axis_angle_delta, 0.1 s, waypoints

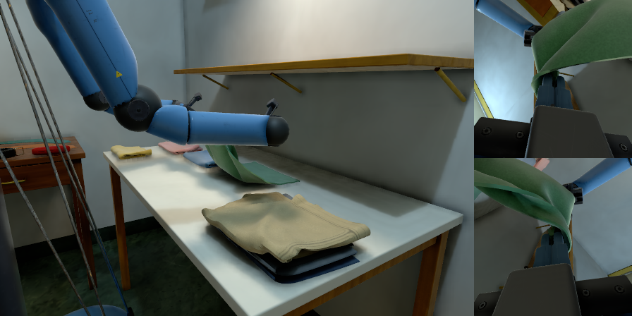R 542 -103 206, 11 99 -10, -84 14 52, 4. L 542 113 206, 10 -99 -10, 85 14 -51, 4. Base. Camera 42 -901 350, 52 82 -25, 84 -54 0

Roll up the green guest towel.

right position: 0.1 0.0 -0.3; rotation: 0.09 0.99 -0.08 16.4; gripper: 0.1
left position: 0.1 0.0 -0.4; rotation: -0.11 0.99 0.12 16.4; gripper: 0.0
base: 0.0 0.0 0.0
